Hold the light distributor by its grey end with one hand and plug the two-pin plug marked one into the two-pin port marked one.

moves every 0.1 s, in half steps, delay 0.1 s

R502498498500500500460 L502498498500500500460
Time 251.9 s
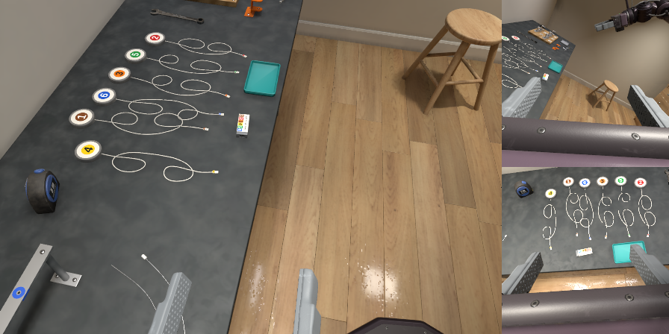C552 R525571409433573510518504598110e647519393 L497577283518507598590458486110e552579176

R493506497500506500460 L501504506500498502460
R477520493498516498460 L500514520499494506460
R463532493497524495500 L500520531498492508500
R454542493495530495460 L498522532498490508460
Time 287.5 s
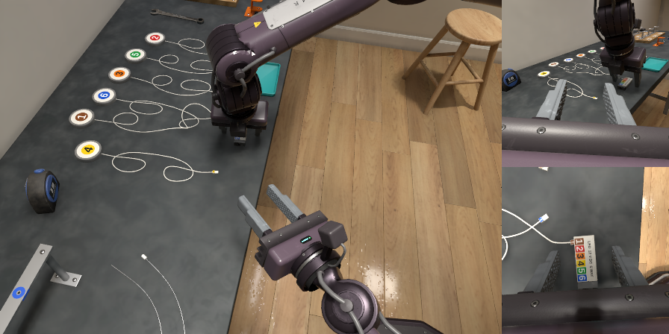C552 R497657401503591541600500492065e556555389 L502623335445507583583518553045e531576216

R496468489498488500500
R495478495496478497500
R492486500497470495500
R491490504495464495500
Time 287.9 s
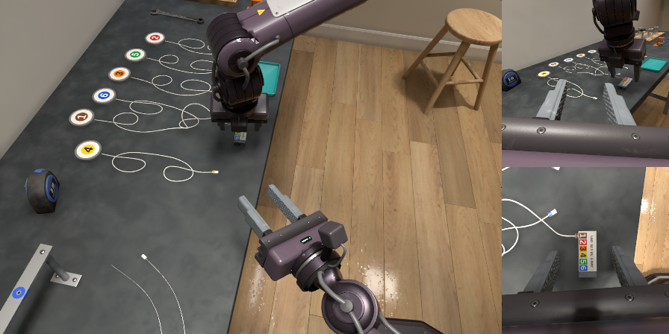C552 R495651400500592539600498505065e558552391 L502623335445507584583518553045e531576216

R491496506495464495500
R493498507495464495500
R493498507494464497500
R493496507494464497500
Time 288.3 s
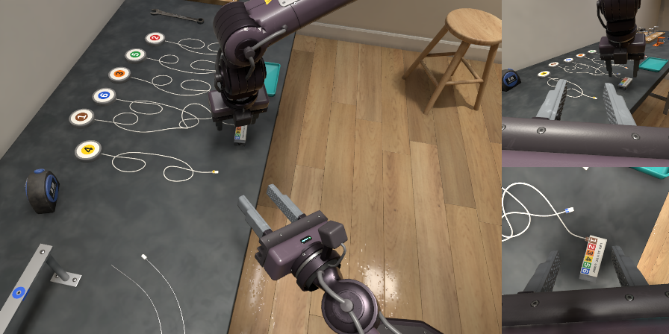C552 R492651402492594534593495536065e561550394 L502623335445507584583518553045e531576216

R493498507495464495500
R492500509495464495500
R492500509494466497500
R493498507494466497500e502492502
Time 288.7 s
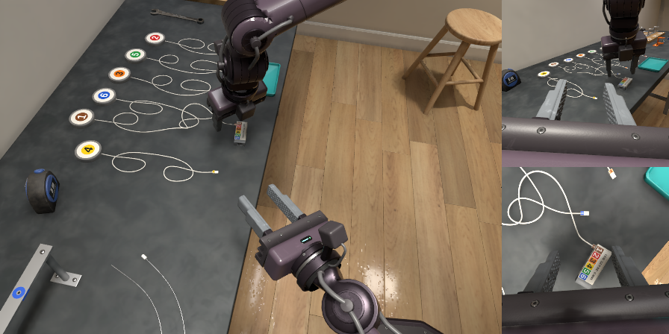C552 R490651404487595527580494560065e564549396 L502623335445507583583518553045e531576216

R493498507494464497500e496488499
R495498507495464495500e500496500
R495498507493464495500e496500497
R495498507493464495500
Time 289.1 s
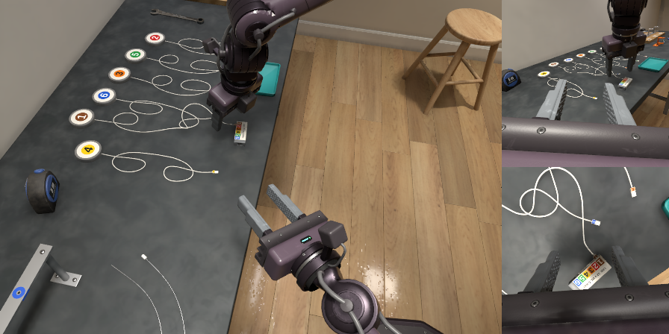C552 R489652405485597520563494577065e564547397 L502624335445507583583518553045e531576216

R493498507494464497500
R495500507494464497500
R495498507494466497500
R495498505495466495500
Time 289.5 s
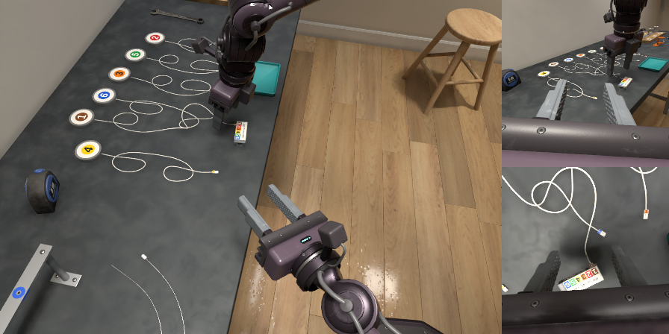C552 R487652408484598511539496592065e563547396 L502623335445507584583518553045e531576216

R493498505495464495500
R493498505494466497500
R497498506496472497500
R499498504498480498500
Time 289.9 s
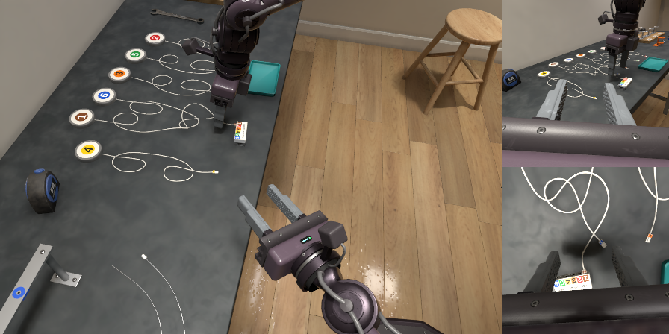C552 R485652409485599503514499599065e560547394 L502623335445507583583518553045e531576216

R502496500498490498500
hold
hold
hold
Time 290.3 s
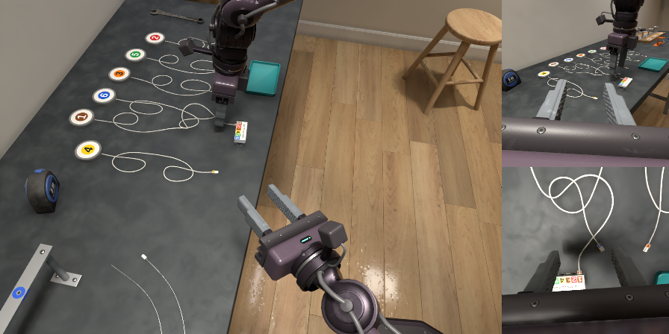C552 R485652410487599501507500600065e559547393 L502623335445507583583518553045e531576216

R502514498502500502500
R502528498
R505526497
R503516496
R503510496
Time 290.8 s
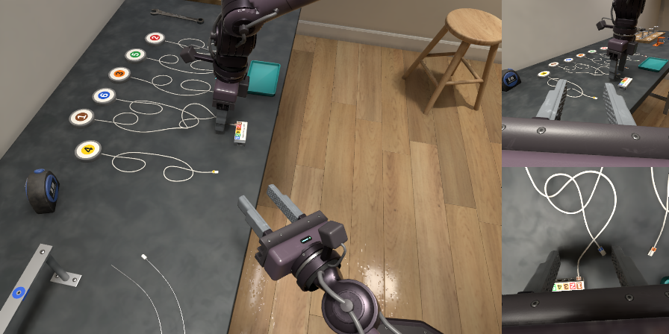C552 R485657410486599501507500600065e558550392 L502623335445507583583518553045e531576216

R503504493
R503498486
R503496484
R503496484
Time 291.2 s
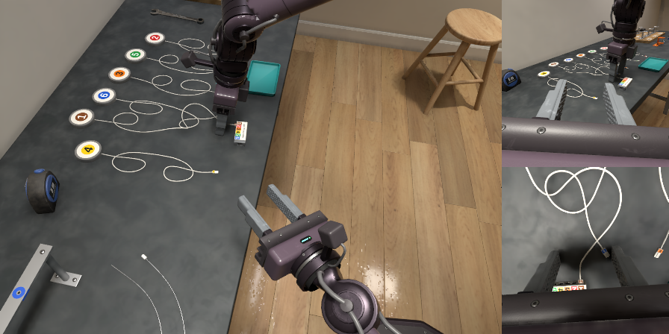C552 R485659408486599501507500600065e558550392 L502623335445507583583518553045e531576216

R503498484
R503498486
R504498489
R503496494
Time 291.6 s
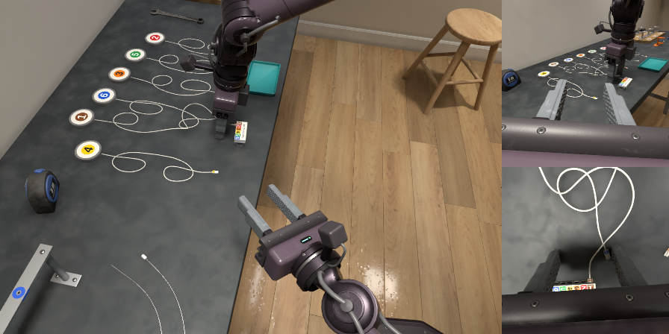C552 R485659405486599501507500600065e559550392 L502623335445507583583518553045e531576216

R502494498
R502490502
R504484503
R506470501
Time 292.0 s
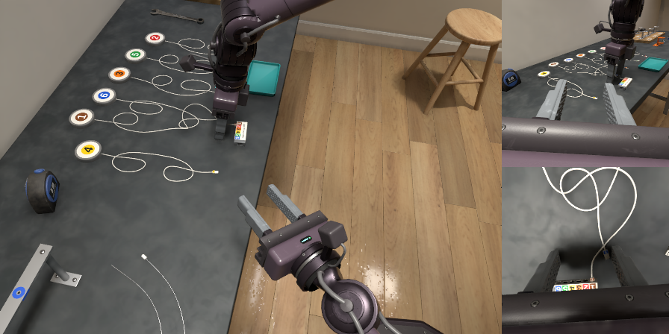C552 R485657406486599501507500600065e559549392 L502623335445507583583518553045e531576216

R508456500501500504500
R515446497500500510500
R524440494501500516500
R526438493502500521500
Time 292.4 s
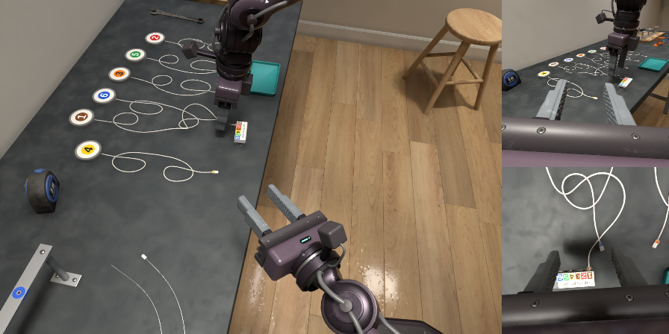C552 R487648406480598502507500600065e570543400 L502623335445507584583518553045e531576216

R528440491502500521500
R526442493500500520500
R522450494500500518500
R513470494
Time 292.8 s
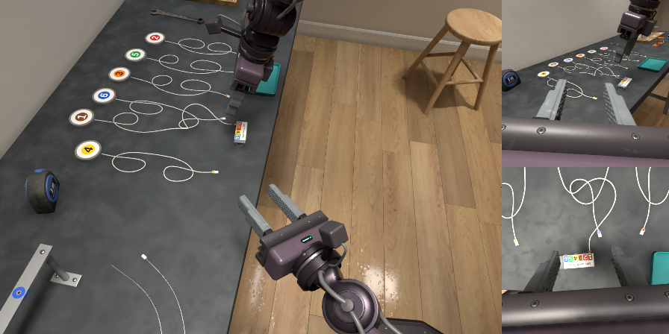C552 R492635405465594503508500600065e588541407 L502623335445507584583518553045e531576216

hold
R500498498500500500500
hold
hold
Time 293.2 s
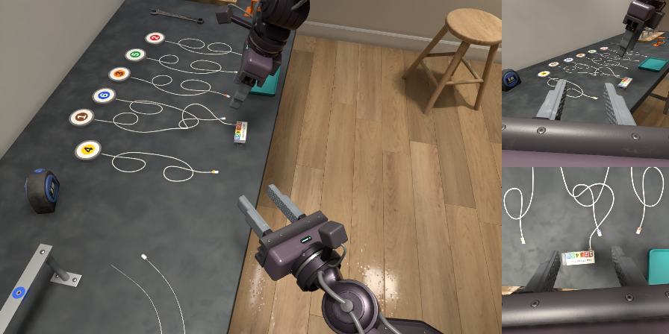C552 R493633404463593503508500600065e589541407 L502624335445507583583518553045e531576216

L504498499
hold
hold
hold
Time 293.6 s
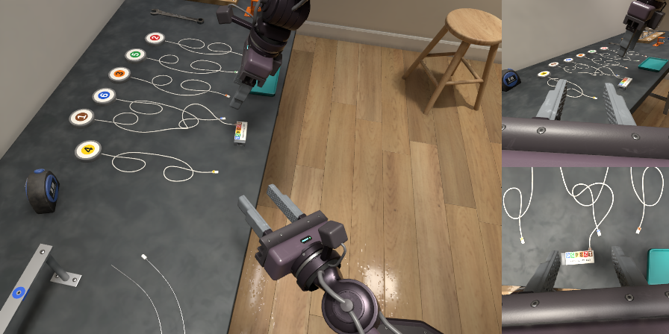C552 R493633405463593503508500600065e589541408 L502623335445507583583518553045e531576216

hold
hold
hold
hold
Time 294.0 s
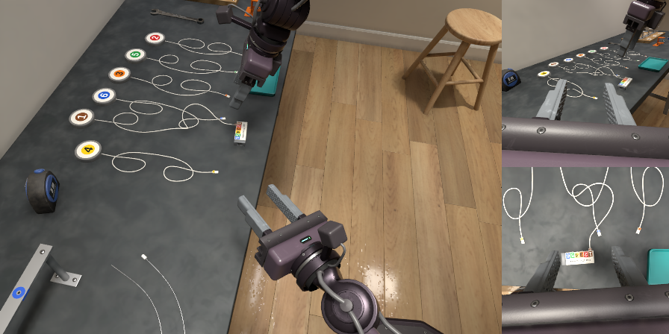C552 R493633405463593503508500600065e589541408 L502624335445507583583518553045e531576216

hold
hold
hold
hold
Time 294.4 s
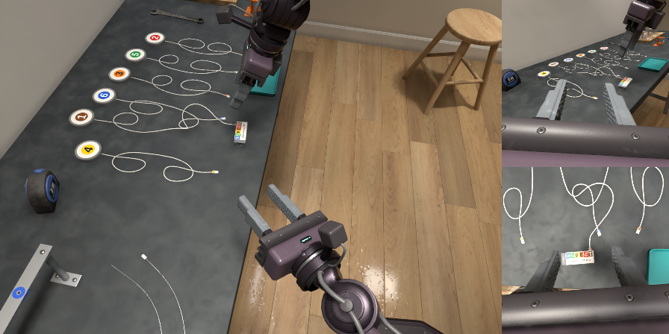C552 R493633404463593503508500600065e589541408 L502623335445507584583518553045e531576216

done
